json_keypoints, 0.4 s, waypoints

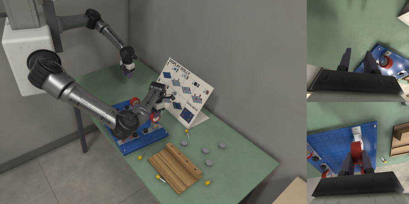R 545 -214 146, 0 0 -100, 18 -98 0, 24. L 509 211 149, 0 0 -100, 46 -89 0, 36. Base. Camera 114 -1117 1052, 32 70 -63, 93 -37 6
{"right": {"points": [545.0, -213.8, 265.6, 540.6, -192.0, 145.6, 548.6, -235.1, 145.5]}, "left": {"points": [509.4, 210.7, 269.3, 522.1, 185.9, 149.2, 496.4, 235.6, 149.3]}, "base": [0.0, 0.0, 0.000]}

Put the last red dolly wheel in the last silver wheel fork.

{"right": {"points": [545.2, -214.7, 256.6, 543.1, -204.5, 136.6, 546.8, -224.2, 136.6]}, "left": {"points": [509.3, 210.3, 269.3, 522.1, 185.5, 149.3, 496.3, 235.2, 149.3]}, "base": [-0.1, 0.1, 0.000]}
